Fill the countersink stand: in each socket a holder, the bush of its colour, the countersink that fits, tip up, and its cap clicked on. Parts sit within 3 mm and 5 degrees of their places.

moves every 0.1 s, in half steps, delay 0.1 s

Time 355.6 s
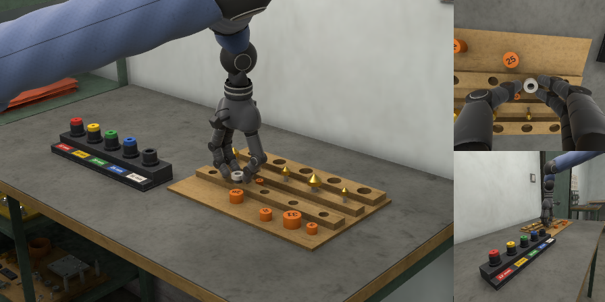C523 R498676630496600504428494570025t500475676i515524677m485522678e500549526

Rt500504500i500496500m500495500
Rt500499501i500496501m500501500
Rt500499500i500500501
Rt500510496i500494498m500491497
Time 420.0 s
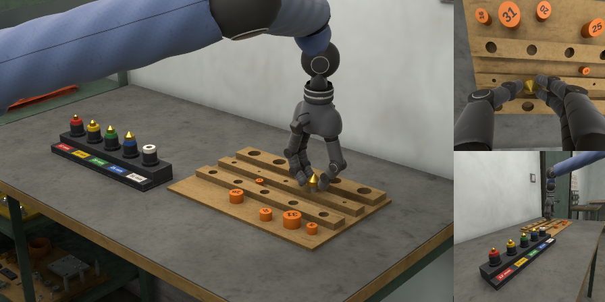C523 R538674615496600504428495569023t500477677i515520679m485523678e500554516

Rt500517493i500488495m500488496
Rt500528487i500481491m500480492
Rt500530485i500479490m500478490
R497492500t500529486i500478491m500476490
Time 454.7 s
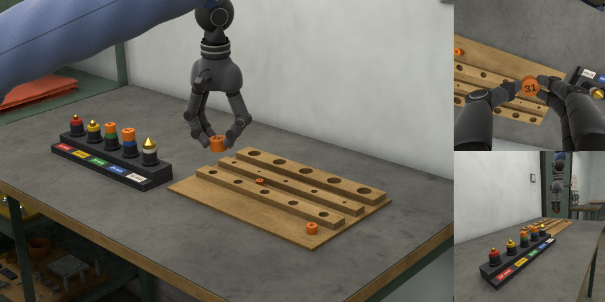C523 R486650618498600502413498548025t500476675i515522678m485523677e494539510

R421498563502514501500e503494568
R422498561500514503500e502494570
R422498561500514503500e501494571
R422498561502514501500e498494572
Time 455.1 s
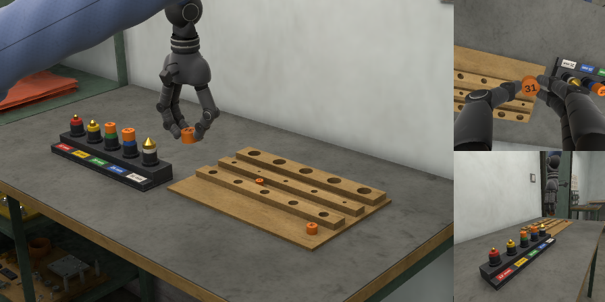C523 R470650631498600501418497558025t500476675i515522678m485523677e494536526

R425496558502514501500
R427496555502512501500
R435498551502510501500
R446498544500510500500e492498557
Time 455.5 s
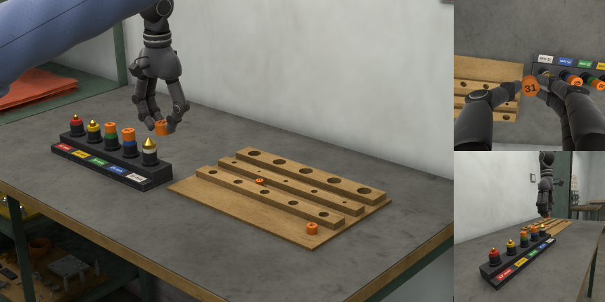C523 R455650643498600502424497565025t500476675i515522678m485523677e493534542

R457500533500508500500e493498542
R471502521502506501500e497502523
R483504512e501506511
R491508505e505512506
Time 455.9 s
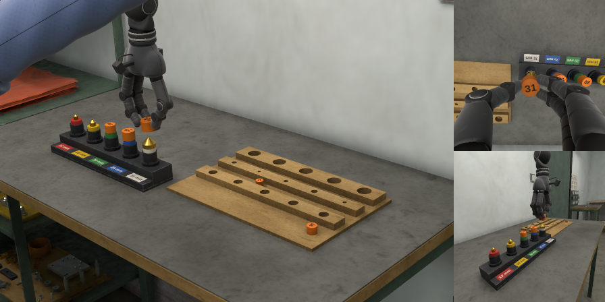C523 R448651650498600502428497569025t500476675i515522678m485523677e491533552

R494510501
R497510500
R497506500
R497502500
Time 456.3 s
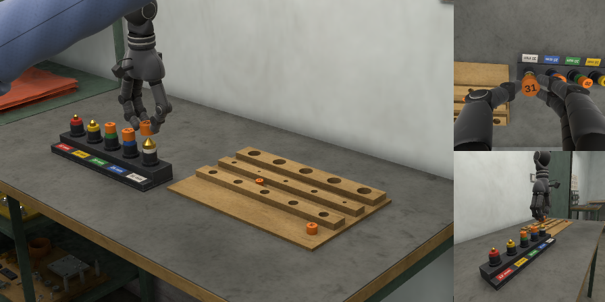C523 R447653650498600503428497569025t500476675i515522678m485523677e492534554

R497500500t500526489m500478491
hold
hold
hold
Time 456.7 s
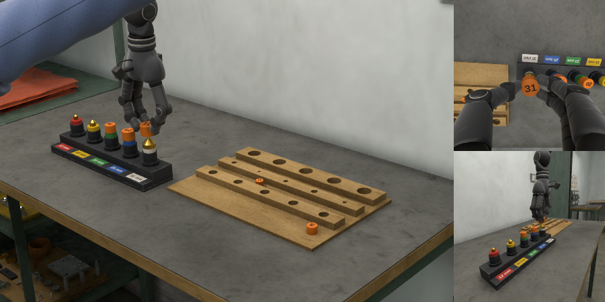C523 R448654650498600503428496569024t500476675i515522678m485523677e492535554

R497502500
R494506501
R494512501
R496516502
R497518500
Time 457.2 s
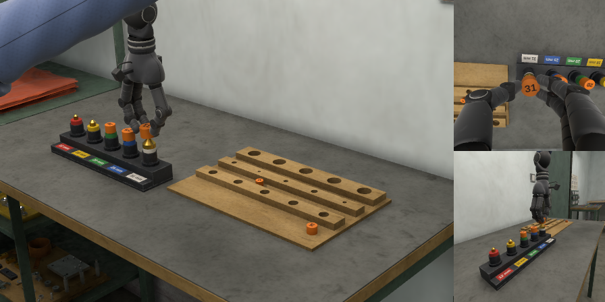C523 R447655650498600503428497569024t500476675i515522678m485523677e492536555

R497520500
R497516500
R497512500
R497510500
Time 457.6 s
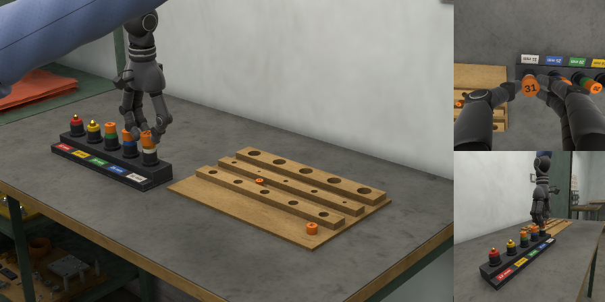C523 R447660650498600503428497569024t500476675i515522678m485523677e493539556

R497510500
R497510500
R497514500
R497514500
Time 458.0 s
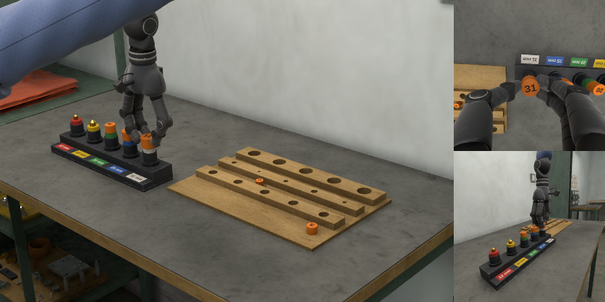C523 R447662650498600503428496569024t500476675i515522677m485523677e494540556

R497516500i500478492m500480493e501508506
hold
hold
R498508499t500520492i500483494m500485495
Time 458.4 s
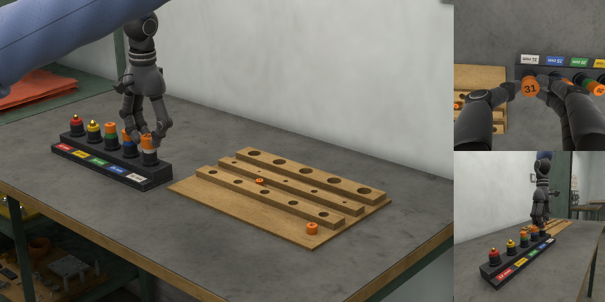C523 R447662650498600503428496569024t500475675i515521677m485523677e493539557

R498502499t500507498i500494499m500495499
R497500500t500499500i500501500m500501500
R497498500t500498500i500502500m500502500
R496494499t500497500i500503500m500503500
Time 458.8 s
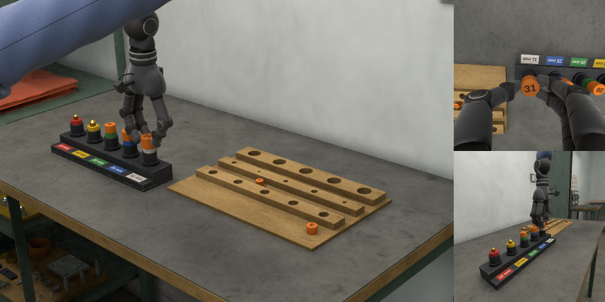C523 R447662650497600503428496569026t500474675i515522677m485524677e493539556

R496488499
R497472500
R498460499i500501500
R502456494i500503500m500501500
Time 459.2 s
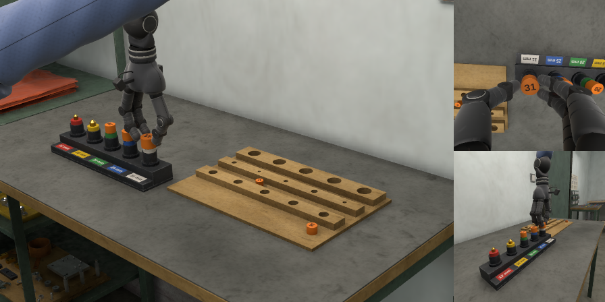C523 R447659650498600503428496569032t500471675i515525677m485527677e493538556

R507462490t500499500i500504500m500502500e494480478
R511476489t500498501m500503501
R515488487i500503501
R515496487
